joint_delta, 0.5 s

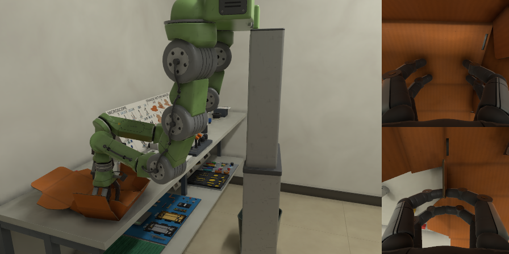R joints -15 13 15 74 136 115 65, 563 -95 55, 17 -7 -98, -2 100 -7, 0, tips 18 -7 130, 18 7 131, -18 5 129, -18 -5 129. L joints -21 8 6 87 136 124 68, 462 55 15, 2 0 -100, -2 100 0, 69, tips 18 40 145, 18 -44 144, -18 -35 144, -18 53 145. Torso joints 740. Base. Camera -128 992 596, 25 -94 -25, -97 -25 -2

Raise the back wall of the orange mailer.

R435312520710465382601501t500512491i500478483m500480486r500519486 L506502481482530460519485t500499501i500508502m500499501r500489502 T499 B500500500
